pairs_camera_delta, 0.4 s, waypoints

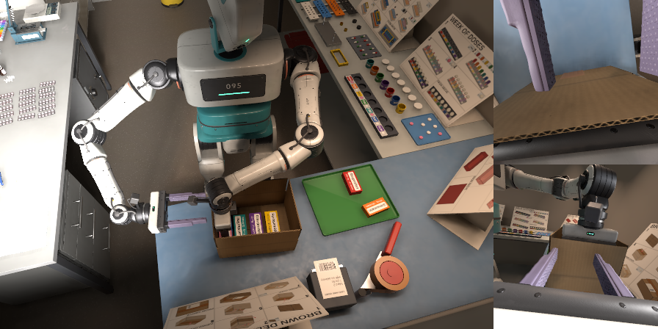R -144 141 1011, 100 -8 4, 9 84 -53, 76. L -75 214 1086, 1 54 84, -11 -84 54, 87. Base. Camera 1086, -1 -54 -84

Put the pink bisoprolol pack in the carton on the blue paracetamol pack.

R: position x=+0 y=+0 z=+0 | L: position x=+0 y=+0 z=-1 rotation rx=-0.1 ry=+0.0 rz=+0.0 grip=+19
